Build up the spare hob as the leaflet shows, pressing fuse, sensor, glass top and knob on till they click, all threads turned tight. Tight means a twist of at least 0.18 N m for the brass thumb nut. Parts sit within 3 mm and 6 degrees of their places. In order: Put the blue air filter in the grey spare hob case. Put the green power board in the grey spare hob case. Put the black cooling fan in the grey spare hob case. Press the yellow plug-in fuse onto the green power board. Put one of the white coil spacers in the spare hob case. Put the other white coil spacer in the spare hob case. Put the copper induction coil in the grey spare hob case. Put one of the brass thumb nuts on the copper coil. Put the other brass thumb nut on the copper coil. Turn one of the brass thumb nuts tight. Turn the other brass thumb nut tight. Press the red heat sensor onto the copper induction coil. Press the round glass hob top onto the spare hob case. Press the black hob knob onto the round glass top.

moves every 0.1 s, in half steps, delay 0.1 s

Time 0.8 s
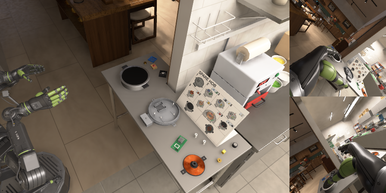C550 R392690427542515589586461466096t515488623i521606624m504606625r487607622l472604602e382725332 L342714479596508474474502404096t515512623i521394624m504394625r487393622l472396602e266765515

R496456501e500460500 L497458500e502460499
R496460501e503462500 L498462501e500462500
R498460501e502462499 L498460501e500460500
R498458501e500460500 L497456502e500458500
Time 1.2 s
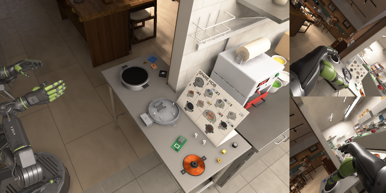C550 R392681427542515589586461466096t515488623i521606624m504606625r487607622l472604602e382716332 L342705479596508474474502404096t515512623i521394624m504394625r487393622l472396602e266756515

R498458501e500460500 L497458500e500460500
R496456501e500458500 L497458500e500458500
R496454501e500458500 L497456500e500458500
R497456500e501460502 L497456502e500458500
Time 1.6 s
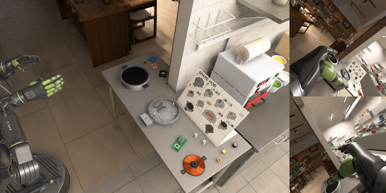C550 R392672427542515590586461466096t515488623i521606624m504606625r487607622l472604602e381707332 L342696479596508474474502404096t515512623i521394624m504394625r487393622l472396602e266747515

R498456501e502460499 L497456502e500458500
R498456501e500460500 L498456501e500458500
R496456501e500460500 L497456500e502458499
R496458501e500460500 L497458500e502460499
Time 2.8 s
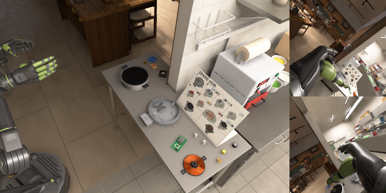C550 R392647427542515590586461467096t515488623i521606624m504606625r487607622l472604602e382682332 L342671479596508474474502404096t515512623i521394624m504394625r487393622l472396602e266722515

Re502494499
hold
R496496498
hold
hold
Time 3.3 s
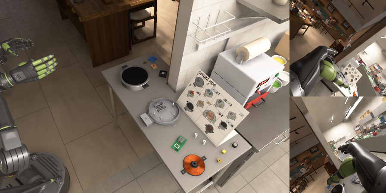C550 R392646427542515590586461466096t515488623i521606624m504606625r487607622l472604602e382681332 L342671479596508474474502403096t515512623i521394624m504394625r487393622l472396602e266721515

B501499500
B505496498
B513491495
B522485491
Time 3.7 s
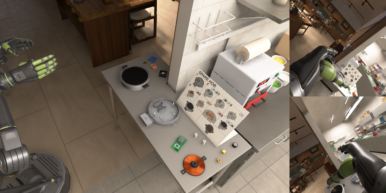C550 R393646427543515589585461466096t515488623i521606624m504606625r487607622l472604602e385681332 L344670479596508473473502404096t515512623i521394624m504394625r487393622l472396602e269721516

B530478488
L511502504 B537473485
B543469482
B548465480
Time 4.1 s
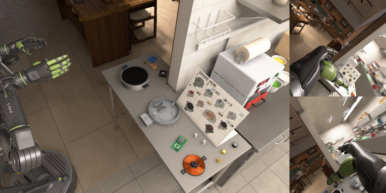C550 R413646427546515587584461462096t515488623i521606624m504606625r487607622l472604602e399681333 L366671482595508469469502405096t515512623i521394624m504394625r487393622l472396602e292721522

B552462479
B554461478
B555460477
B555460478
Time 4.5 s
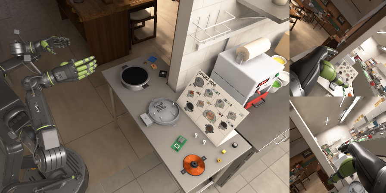C550 R442646426552515584581461457096t515488623i521606624m504606625r487607622l472604602e421681333 L399671484593508463463502407096t515512623i521394624m504394625r487393622l472396602e327721528

B554460478
B552462479
B548465481
B542470483
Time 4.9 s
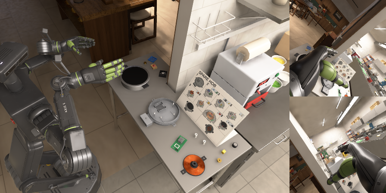C550 R471647423557515581579461452096t515488623i521606624m504606625r487607622l472604602e443681331 L431671483590509457457502410096t515512623i521394624m504394625r487393622l472396602e361721533

B536474485
B529479488
B521485491
B513491495
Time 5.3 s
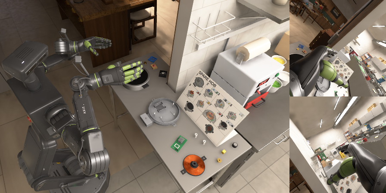C550 R486646421560515579577461449096t515488623i521606624m504606625r487607622l472604602e455680330 L449671482588508454454502411096t515512623i521394624m504394625r487393622l472396602e381721534

hold
hold
hold
hold
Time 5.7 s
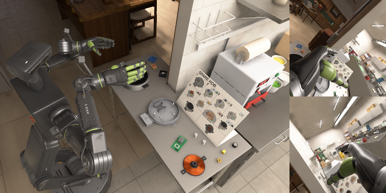C550 R486646421560515578576461449096t515488623i521606624m504606625r487607622l472604602e457680330 L449670482588508454454502411096t515512623i521394624m504394625r487393622l472396602e383721534

hold
hold
hold
hold
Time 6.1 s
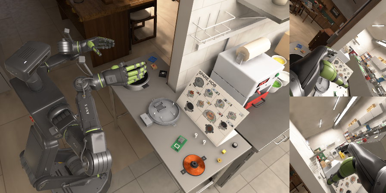C550 R488646421560515578577461449096t515488623i521606624m504606625r487607622l472604602e457681330 L450671482588508454454502411096t515512623i521394624m504394625r487393622l472396602e383721534

hold
B501499500
R497498500 L497498500 B506496498
B514491494
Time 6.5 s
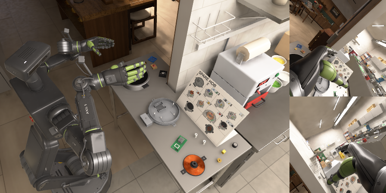C550 R487646420560515578576461449096t515488623i521606624m504606625r487607622l472604602e458681330 L450670482588508454454502411096t515512623i521394624m504394625r487393622l472396602e384721534

B524484490
B534477487
B542471484
B548467482
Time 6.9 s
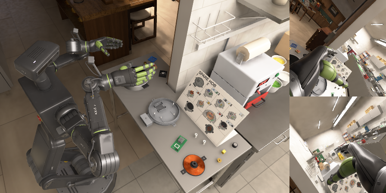C550 R503646418563515576574461446096t515488623i521606624m504606625r487607622l472604602e471681328 L468670481587508450450502413096t515512623i521394624m504394625r487393622l472396602e405721535

B552464480
B554463479
B554463479
B553463479
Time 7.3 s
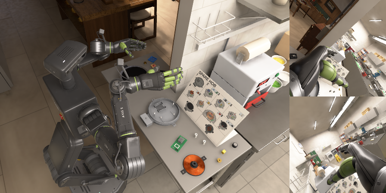C550 R532647412568515572571461441096t515488623i521606624m504606625r487607622l472604602e492681325 L500671477583508445445502417096t515512623i521394624m504394625r487393622l472396602e439721535

B551465480
B546469482
B539473485
B531478488
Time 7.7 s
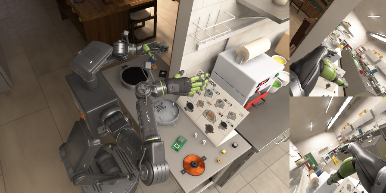C550 R556647405571516568568461438096t515488623i521606624m504606625r487607622l472604602e511681320 L528671472580509441441502420096t515512623i521394624m504394625r487393622l472396602e469721534

B522485492
B512492495
hold
hold
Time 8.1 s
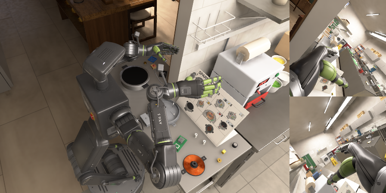C550 R562646403573515567567461436096t515488623i521606624m504606625r487607622l472604602e516681318 L536671470579508439439502421096t515512623i521394624m504394625r487393622l472396602e478721533

hold
hold
hold
hold
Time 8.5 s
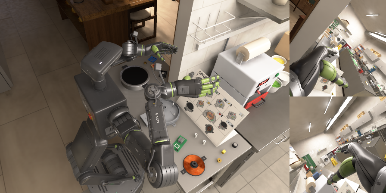C550 R561646403573515567567461436096t515488623i521606624m504606625r487607622l472604602e516681319 L535671470579508440439502421096t515512623i521394624m504394625r487393622l472396602e478721532

hold
hold
hold
hold
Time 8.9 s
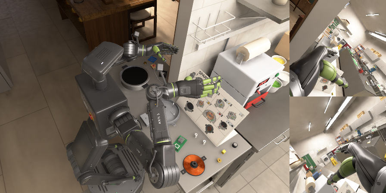C550 R562646403573515567567461436096t515488623i521606624m504606625r487607622l472604602e516681319 L535671470579508440439502421096t515512623i521394624m504394625r487393622l472396602e478721533

hold
Li498500500m500512501r500507501l500501500
Li496500500m500543488r500533498l502518507
Li495500500m501558464r502561474l505549500
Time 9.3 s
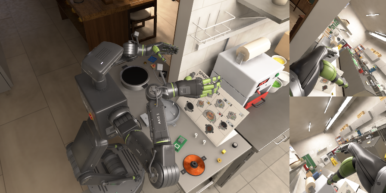C550 R562646403573515567567461436096t515488623i521606624m504606625r487607622l472604602e516681319 L535671470579508440439502421094t515512623i519394624m504412625r487405623l472401605e478721533

L496498501m502543455r502554453l507562474
Li498500500m502519466r504529452l505543454
Lm501504486l503514462
Lm500502493r500501492l501500481
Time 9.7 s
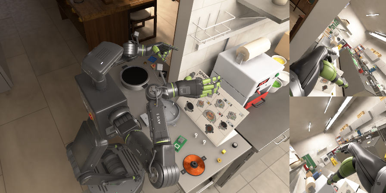C550 R562646403573515567567461436096t515488623i521606624m504606625r487607622l472604602e516681319 L535671470579508440439502421072t515512623i516395624m506456579r490460571l478462567e478721533

Lm500500495r500500495l501499493
hold
L499502506501500502500m500500499r500500498
L504510515501500504500r500500499
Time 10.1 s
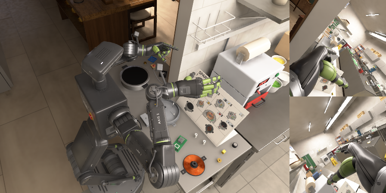C550 R562646403573515567567461436096t515488623i521606624m504606625r487607622l472604602e516681319 L535671470579509440439502421072t515512623i515394624m506456574r490460567l479461560e478721533

L508522527502500509500e486524508
R497498502 L513532538502502513500e482534506
L516544548502504516500e473544508
L517554557503504518500e462550513
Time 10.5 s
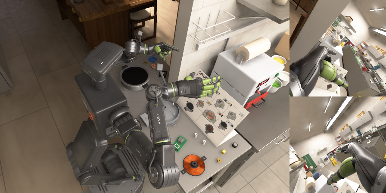C550 R562646403573515567567461436096t515488623i521606624m504606625r487607622l472604602e516681319 L539678478577517439438497422072t515512623i515394624m506456574r490460566l479461560e474728535

L516566565504504519500e454554515
L512576573504506522500e446560515
L505586581502508523500e437564512
L498594584501510522500e426564511
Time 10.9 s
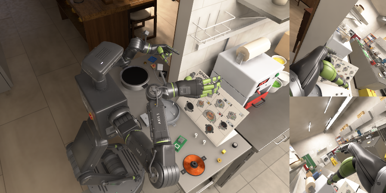C550 R562646403573515567567461436096t515488623i521606624m504606625r487607622l472604602e516681319 L542695493570531436435489424072t515512623i515394624m506456574r490460566l479461560e462741538

L489600588500512520500e417562509
L479604593499512518500e410558507
L468604594499510516500e402550503
L456604595501510512500e397542499
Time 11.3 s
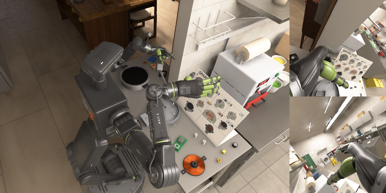C550 R562646403573515567567461436096t515488623i521606624m504606625r487607622l472604602e516681319 L538718512560539430431480430072t515512623i515394624m506456574r490460566l479461560e443753539

L445600593502508509500
L437594592502506506500
L430584590502504503500
L426576588504504499500e400502493
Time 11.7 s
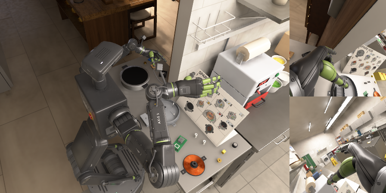C550 R562646403573515567567461437096t515488623i521606624m504606625r487607622l472604602e516681319 L525739532554543427429477434072t515512623i515394624m506456574r490460566l479461560e420758538

L422564586509502498500e402490493
L421554581510500497500e411482494
L425542576513498498500e418476494
L430534570515496496500e429472495
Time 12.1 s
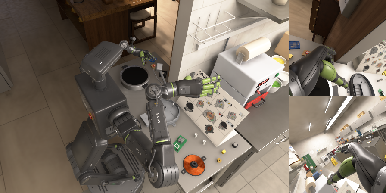C550 R562646403573515567567461437096t515488623i521606624m504606625r487607622l472604602e516681319 L509751550555547430428483432072t515512623i515394624m506456574r490460566l479461560e400755537

L435522563515496496500e438468497
L440516557515498496500e447466499
L448510551516498498500e456466501
L458506544514498499500e466470501
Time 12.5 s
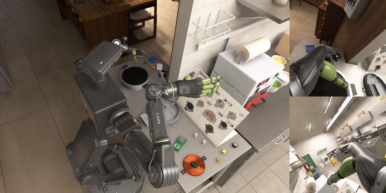C550 R561646403573515567567461436096t515488623i521606624m504606625r487607622l472604602e516681319 L496755563557553437429493430072t515512623i515394624m506456574r490460566l479461560e389748537

L465502536512498499500e473474500
L474500529510498500500e478478501
L482498519507498500500e486484501
L488498511504498499500e490490500
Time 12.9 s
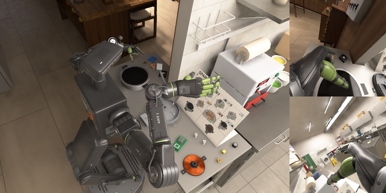C550 R561646403573515567567461436096t515488623i521606624m504606625r487607622l472604602e516681319 L490756570559557442430499428072t515512623i515394624m506456574r490460566l479461560e384744537

L494498505
hold
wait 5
L502496499
hold
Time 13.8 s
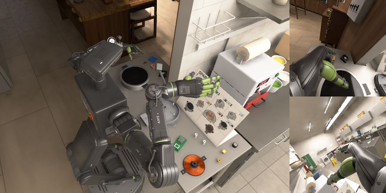C550 R561646403573515567567461436096t515488623i521606624m504606625r487607622l472604602e516681319 L489756571559557443431500428072t515512623i515394624m506456574r490460566l479461560e383743537

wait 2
Rm500498500
Ri498500500m500481499r500489501l500498501
Ri496500500m500456485r500458494l502476507
Ri495500500m502445462r502437467l506446496
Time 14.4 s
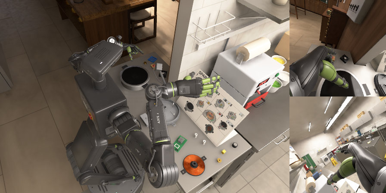C550 R561646403573515567567461436096t515488623i520606624m504593625r487599622l472602603e516681319 L489756571559557443431500428072t515512623i515394624m506456574r490460566l479461560e383743537

Rm502460456r503450448l507439468
Ri498500500l505462455
Rl501489465
Rm500499494l500500486
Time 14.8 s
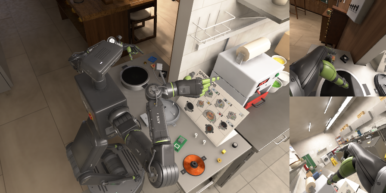C550 R561646403573515567567461436072t515488623i516605624m506544580r490540572l479537570e516681319 L489756571559557443431500428072t515512623i515394624m506456574r490460566l479461560e383743537

Rm500500495r500501495l501500495
R503500498l501501497
R509506496498500504500l500501497
R521516492493498510500r500500499l500501499
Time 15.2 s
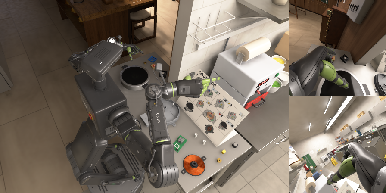C550 R562646403573516567567461437072t515488623i515606624m506544574r490540567l479538560e517682318 L489756571559557443431500428072t515512623i515394624m506456574r490460566l479461560e383743537

R534530489489498516500
R548544484486496521500
R558558481482492526500
R563572481480488530500
